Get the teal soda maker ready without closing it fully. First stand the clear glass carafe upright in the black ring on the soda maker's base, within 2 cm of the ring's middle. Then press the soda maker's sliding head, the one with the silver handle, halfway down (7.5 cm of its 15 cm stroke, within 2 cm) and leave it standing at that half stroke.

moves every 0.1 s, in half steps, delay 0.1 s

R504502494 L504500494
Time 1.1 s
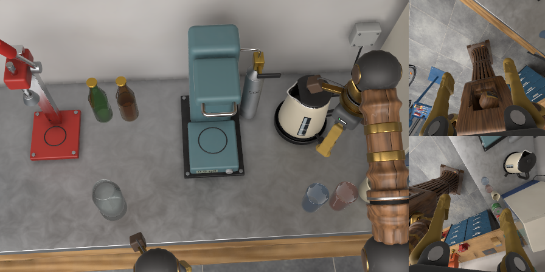C565 R573718353500600500567500574100e585694281 L486750282500600500567500574100e501700204

R502502496 L504502496
R502516496e480540542 L502516496e478548538
R502536496e480558542 L502536496e478564536
R502556494e478570538 L502554496e478580536
R502566494e478574534 L504564496e478584534
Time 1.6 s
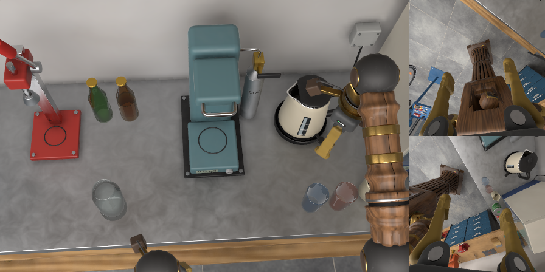C565 R573721353500600500567500574100e585695281 L486753282500600500567500574100e501701204

R504566494e478574534 L504564496e478584534
R504562494e480576536 L502562496e478584534
R504556496e480578540 L502556496e478584534
R502552496e480578542 L502550496e478584534
R502542496e482580548 L502540496e480582536
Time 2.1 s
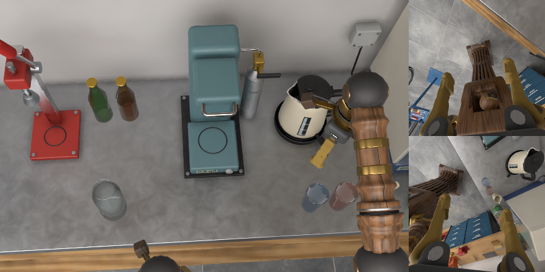C565 R573733353500600500567500574100e584706280 L486766282500600500567500574100e501713204

Re482562548 Le480566534
hold
hold
L504500494
hold
hold
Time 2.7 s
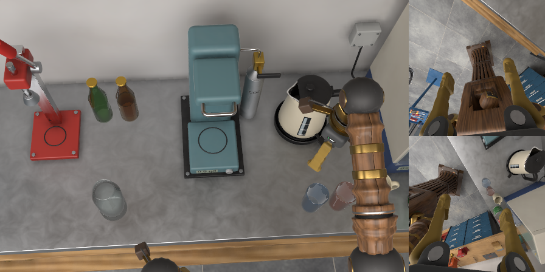C565 R573737353500600500567500574100e584714281 L486769282500600500567500574100e501720204

R484516496504500504500
R464534496508500508500
R436556494512500512500
R418570494516500516500
R402582494518500520500
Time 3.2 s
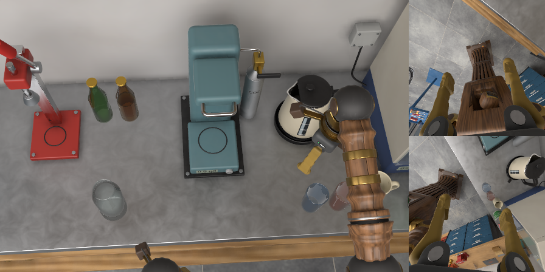C565 R566743353496600504567500574100e583713278 L486769282500600500567500574100e501720204

R396590494520500522500
R392592492520498522500
R390594492520498524500
R390594492520498524500e438518492
R390594494520500524500
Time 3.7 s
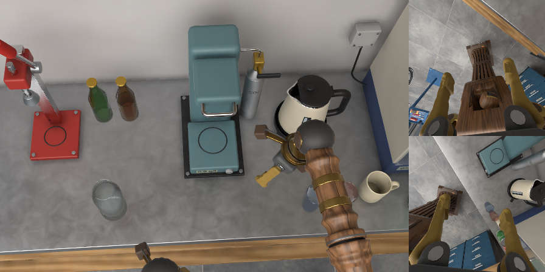C565 R545761352481597516566500575100e576711267 L486769282500600500567500574100e501720204

R390594494522500524500
R390594494522500524500
R390592494522500524500
R390592494520500524500
R390592494520500522500
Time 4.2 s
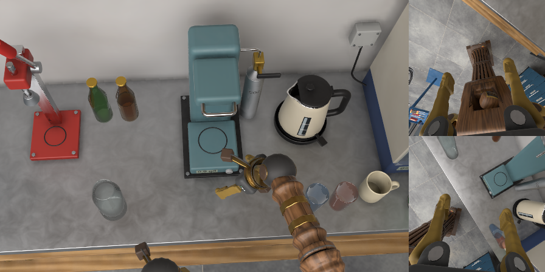C565 R523780352466590529566500575100e569713262 L486769282500600500567500574100e501720204

R390594492520498522500
R390592492522498524500
R390594492520498524500
R392592494520500524500
R392594494520500524500
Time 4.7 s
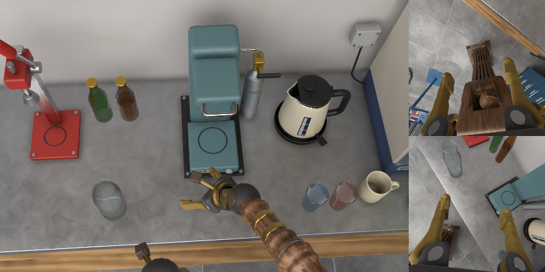C565 R500799351454579540565500576100e564716268 L486769282500600500567500574100e501720204

R392596494520500524500
R392594494520500524500
R394590494520500526500
R392588496522500526500
R392588496522500526500
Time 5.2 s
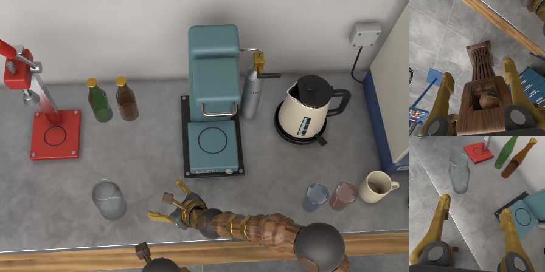C565 R478818349443566549565500576100e564727293 L486769282500600500567500574100e501720204

R394588498520500526500e418662584
R402582496518500524500
R416572496516500522500
R432558496514498518500
R448546496512498514500
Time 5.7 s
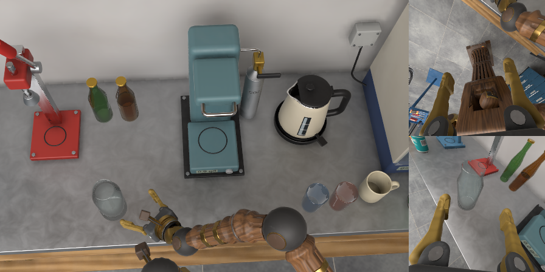C565 R457834349434550557565500576100e553751309 L486770282500600500567500574100e501720204

R466530498
hold
hold
hold
hold
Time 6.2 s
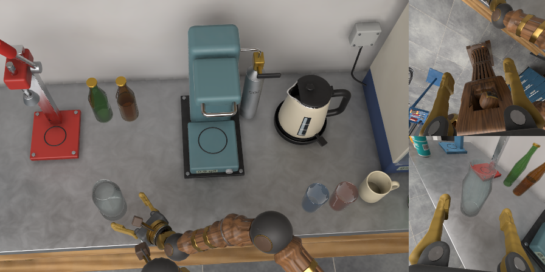C565 R451840349432544558565500576100e547761310 L486769282500600500567500574100e501720204

hold
hold
R506498498
R508498498
hold
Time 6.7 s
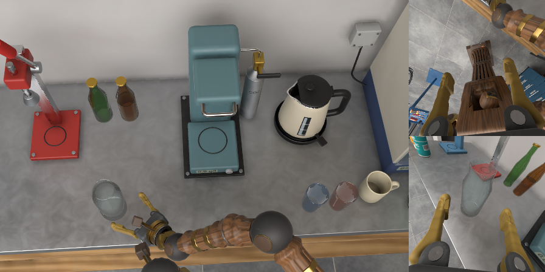C565 R451840349431544558564500576100e547761310 L486769282500600500567500574100e501720204

hold
hold
R488506508
R470516522
R452530536
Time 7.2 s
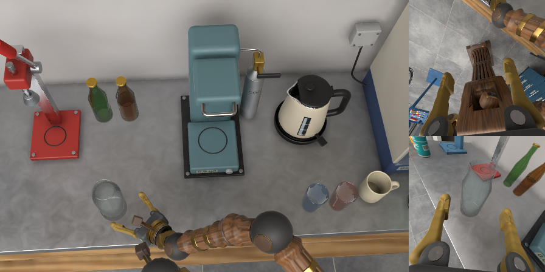C565 R451840349431544558564500576100e547762310 L486769282500600500567500574100e501720204

R444538546500502500500
R444540550
R452538548500502498500
R464532538
R476524526
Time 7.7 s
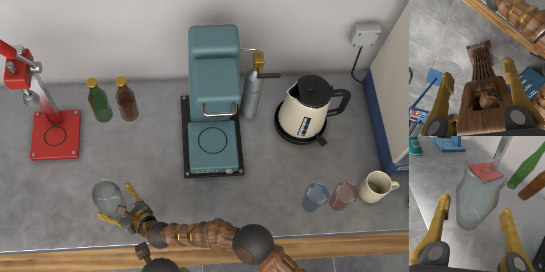C565 R439848359433545559565499576100e538775306 L486769282500600500567500574100e501720204

R490514512
hold
hold
R520500494500502500460
R522502494500502500460
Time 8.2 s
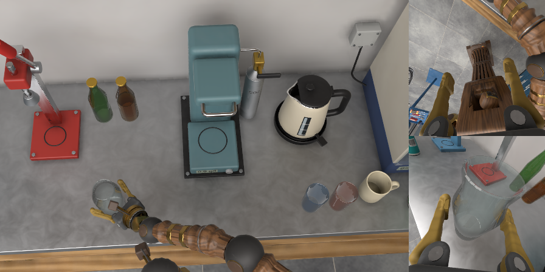C565 R434850362432545558565500576099e533784302 L486769282500600500567500574100e501720204

R524502494500502498460
R524502492500502498490
R524502492500502498490
R524502494500502498490
hold
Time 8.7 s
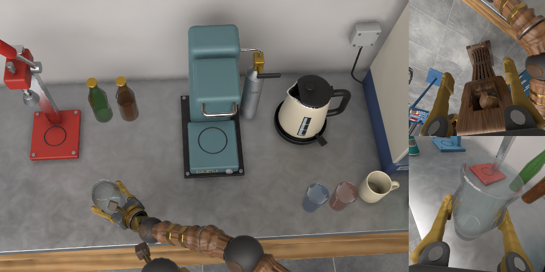C565 R433850363432545559565500576087e533784302 L486769282500600500567500574100e501720204

hold
hold
hold
hold
hold
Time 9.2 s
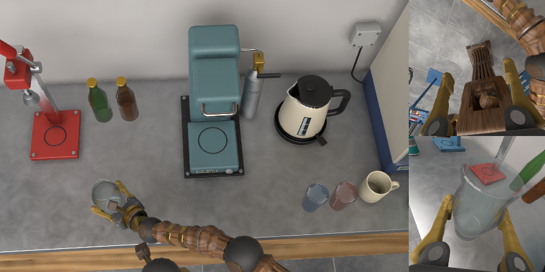C565 R433850363432545559565500576087e533784301 L486769282500600500567500574100e501720204

R524482494
R526458496
R532428502500502500500
R546410512500506500500e512454508
R570418530500512500500
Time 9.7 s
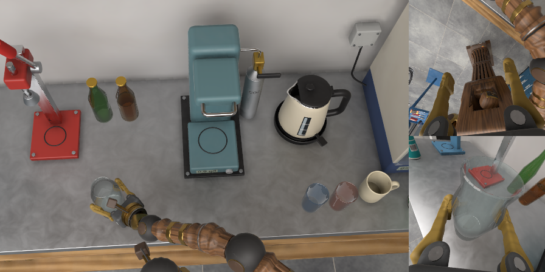C565 R434843363432545559565500576087e534779302 L486770282500600500567500574100e501720204

R596436548500518500500
R614460564502524500500
R626476572502528500500
R632484576500530500500
R632486578500530500500
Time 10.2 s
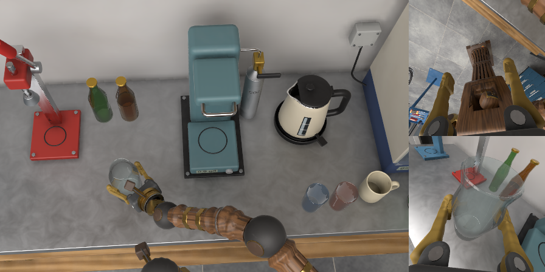C565 R450832374440544567574500567087e544765308 L486770282500600500567500574100e501720204

R632488578500528498500
R632490576500528498500
R622488570500526498500
R610490562500524500500e522518522
R588492550500520500500e510524516
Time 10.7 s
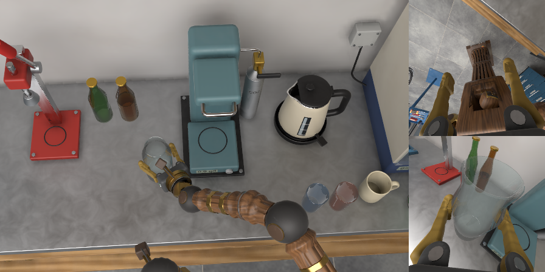C565 R474829389453544576585500553087e555758314 L486770282500600500567500574100e501720204

R568494536502516500500e500528512
R544496520e488528506
Re478530502
R516498500
R512500498500502498500
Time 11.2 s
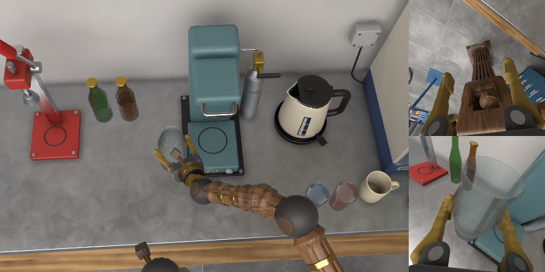C565 R483829395459543580589500546087e561757317 L486770282500600500567500574100e501720204

hold
R508498496
hold
hold
R528498510500504500500
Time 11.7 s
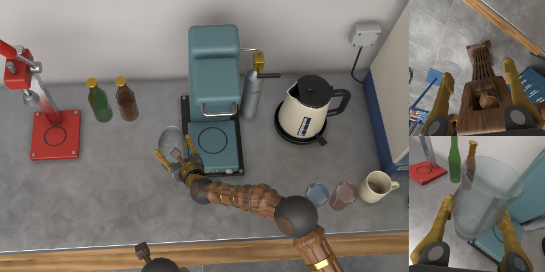C565 R483829395459544580589500546087e561756317 L486770282500600500567500574100e501720204

R550500524500506500500
R578500542500510500500
R594500552500514500500
R606500560500516500500
R608500562500518500500
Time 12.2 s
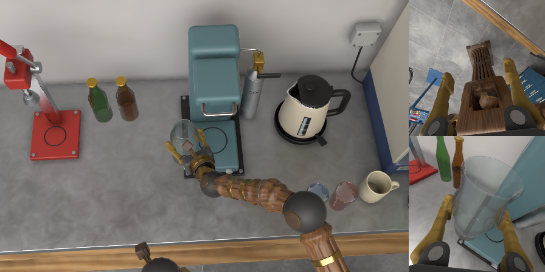C565 R494829402463544582591500541087e565756319 L486770282500600500567500574100e501720204

R612502562500518500500e522538524
R608504560500516498500
R594516550500514498500
R572528536502510498500
R546538518
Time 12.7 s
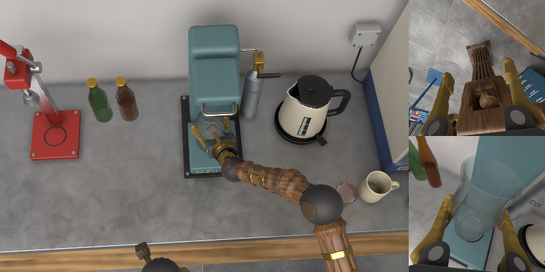C565 R513830415472544585595500531087e575758324 L486769282500600500567500574100e501720204

R526538506
R514526500500502500500
R510514496
hold
hold
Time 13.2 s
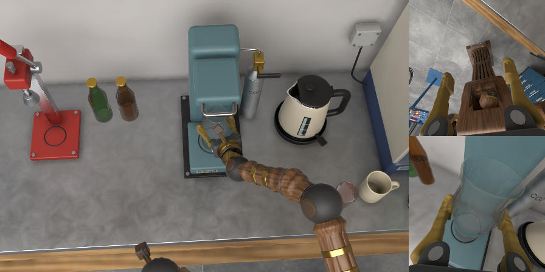C565 R516836417473544586596500530087e577763326 L486769282500600500567500574100e501720204

hold
R508504496500500500512
hold
hold
hold
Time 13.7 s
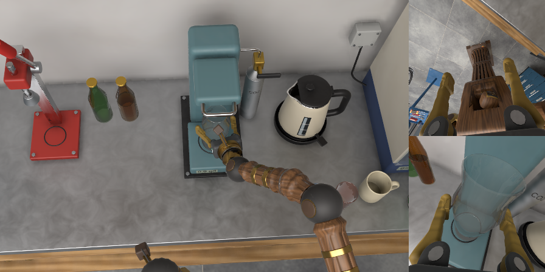C565 R516837417473544586595500530099e577763326 L486770282500600500567500574100e501720204

R510496492500502498500
R514484476
R518470456
R524452432500500500500
R530436416500500500485
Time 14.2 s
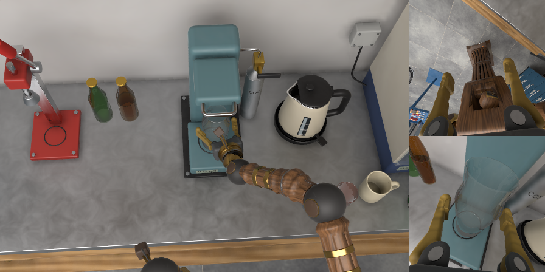C565 R517834413474544586596500530099e578760325 L486770282500600500567500574100e501720204

R530418410
R528402410500500500464e520426464
R520386418e514422454
R516374424500502500460e508420446
R512366430e498418436
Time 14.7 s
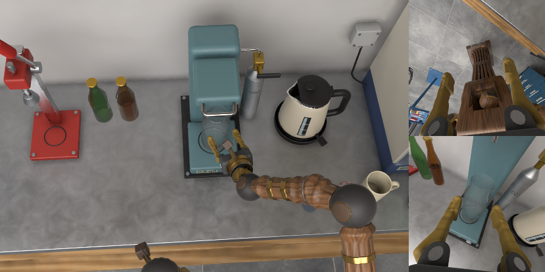C565 R521817396472544586595500530055e588744319 L486769282500600500567500574100e501720204

R510360434500502498469e494420428
R508356442e490424424
R508352452500500498486
R508348466
R506346482500500500497
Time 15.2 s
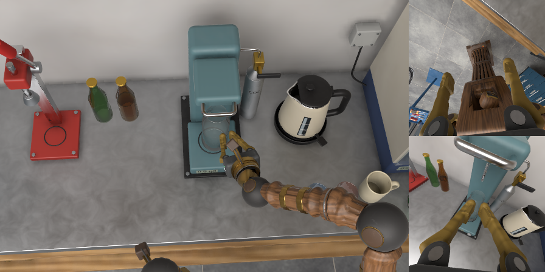C565 R522789385473544586595500530008e595725303 L486769282500600500567500574100e501720204

R502350502e470470454
R496360524500502500495e466492486
R488392556
R482428584
R478468600
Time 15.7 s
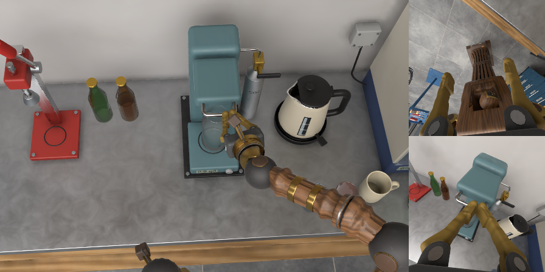C565 R521763389474544586596500529000e596717291 L486769282500600500567500574100e501720204

R480492604
R486504588
R492506566
R498506538
hold
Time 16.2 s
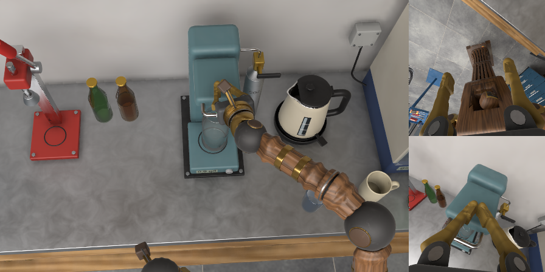C565 R516761408474545586596500529000e589726303 L486770282500600500567500574100e501720204

hold
hold
hold
R504518494
R504534494
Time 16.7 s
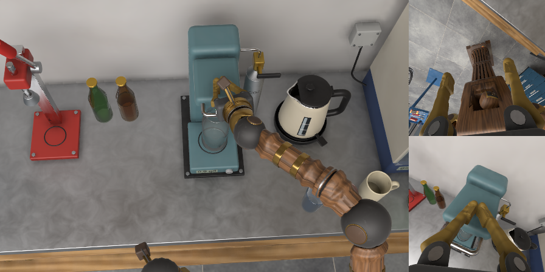C565 R516761409474544586596500529000e588728305 L486769282500600500567500574100e501720204

R504552494
R504558494
R504564494
R504568494
R504570494
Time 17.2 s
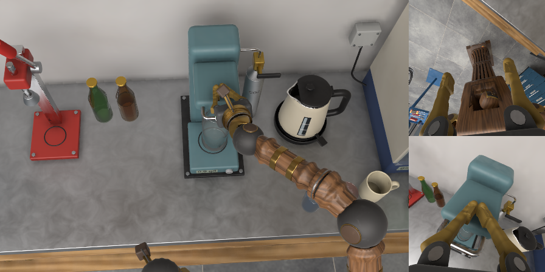C565 R516771409474544586596500529000e586728305 L486769282500600500567500574100e501720204

R504568494
R504562494
R506554494
R506536494e458534522
hold
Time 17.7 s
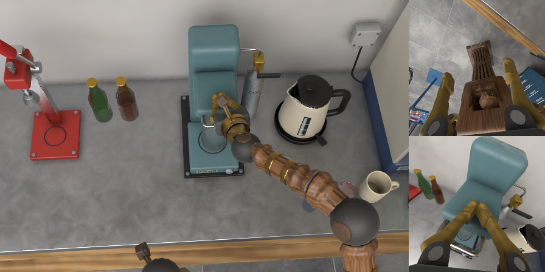C565 R516782409474543586596500529000e583730307 L486769282500600500567500574100e501720204

hold
hold
hold
R506488486500500500504
R508470478500500500520
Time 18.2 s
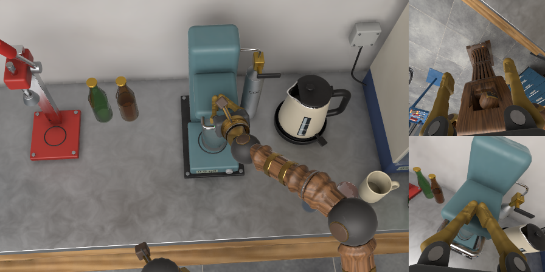C565 R516783409474544586596500529000e582730307 L486769282500600500567500574100e501720204

R512446460
R516430444500500500540
R520424428500500500538
R522422418500500500540
R522428420500500500532
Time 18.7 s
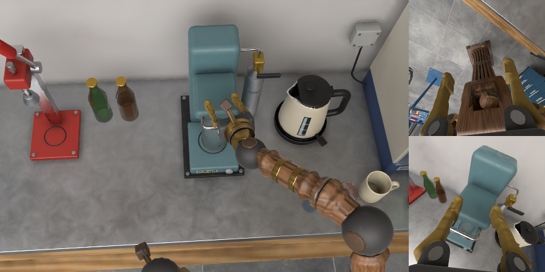C565 R518771399473544586596500530076e589722298 L486769282500600500567500574100e501720204

R520438426500500500524
R518452440
R514464456
R510478472
hold
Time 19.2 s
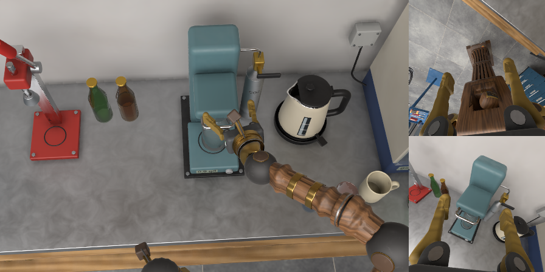C565 R521762389473544586595500530100e595717291 L486769282500600500567500574100e501720204

hold
hold
hold
hold
hold
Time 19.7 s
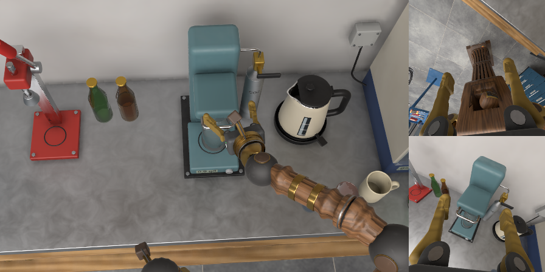C565 R521761388473544586595500530100e596717290 L486770282500600500567500574100e501720204

R504498494
hold
hold
hold
hold
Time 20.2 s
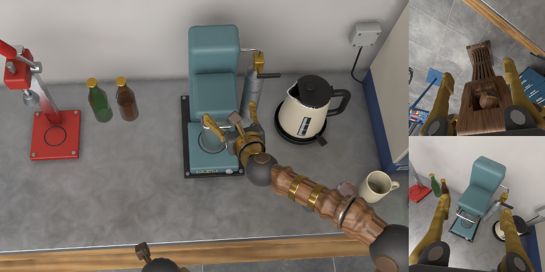C565 R521761388473544586595500530100e596716289 L486769282500600500567500574100e501720204

hold
hold
hold
hold
hold
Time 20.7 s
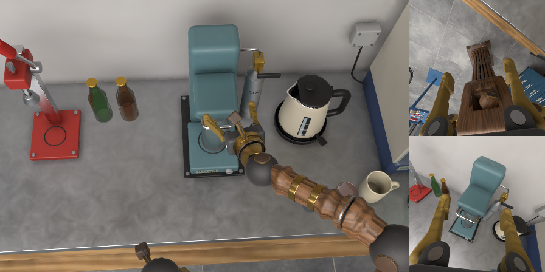C565 R521761388473544586595500530100e596716289 L486769282500600500567500574100e501720204

hold
hold
hold
hold
hold
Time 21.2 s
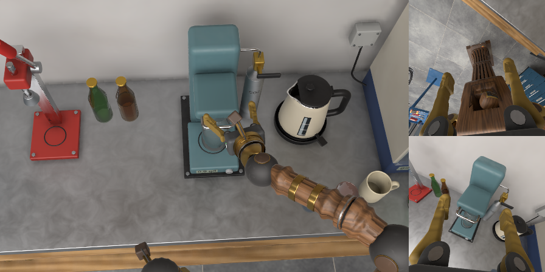C565 R521761388473544586595500530100e596716289 L486769282500600500567500574100e501720204

hold
hold
hold
hold
hold
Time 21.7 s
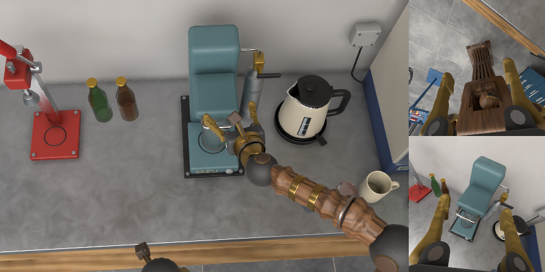C565 R521761388473544586595500530100e596716289 L486769282500600500567500574100e501720204

done
